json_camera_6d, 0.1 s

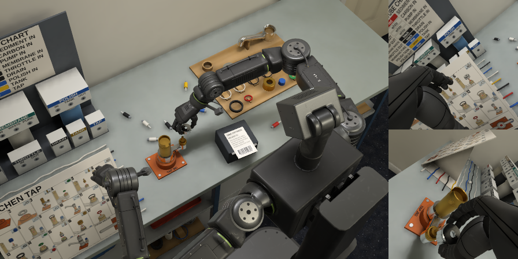R -28 -4 1742, 0 55 84, -91 35 -23, 29, tips 13 18 104, 20 59 105, 5 60 105, -9 36 47, -18 35 43. L -234 159 1447, 0 55 83, 65 64 -42, 81, tips 13 10 103, 18 -89 104, 3 -90 105, -11 -90 102, -24 -88 86. Base. Camera 1597, 1 -55 -83
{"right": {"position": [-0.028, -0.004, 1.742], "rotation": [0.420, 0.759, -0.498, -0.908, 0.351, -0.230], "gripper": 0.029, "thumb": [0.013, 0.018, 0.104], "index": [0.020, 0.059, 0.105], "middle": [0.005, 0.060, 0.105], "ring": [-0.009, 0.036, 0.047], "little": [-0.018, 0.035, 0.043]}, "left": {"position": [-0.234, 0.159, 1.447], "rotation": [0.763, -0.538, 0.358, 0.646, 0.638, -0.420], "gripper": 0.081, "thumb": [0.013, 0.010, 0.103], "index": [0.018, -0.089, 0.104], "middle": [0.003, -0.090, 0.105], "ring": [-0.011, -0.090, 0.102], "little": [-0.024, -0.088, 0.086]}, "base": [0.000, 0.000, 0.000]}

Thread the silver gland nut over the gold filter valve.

{"right": {"position": [-0.042, 0.020, 1.750], "rotation": [0.461, 0.742, -0.487, -0.887, 0.381, -0.259], "gripper": 0.014, "thumb": [0.014, 0.033, 0.100], "index": [0.019, 0.053, 0.103], "middle": [0.005, 0.053, 0.102], "ring": [-0.009, 0.036, 0.047], "little": [-0.018, 0.035, 0.043]}, "left": {"position": [-0.233, 0.159, 1.447], "rotation": [0.763, -0.538, 0.358, 0.646, 0.638, -0.419], "gripper": 0.081, "thumb": [0.013, 0.010, 0.103], "index": [0.018, -0.089, 0.104], "middle": [0.003, -0.090, 0.105], "ring": [-0.011, -0.090, 0.102], "little": [-0.024, -0.088, 0.086]}, "base": [0.000, 0.000, 0.000]}
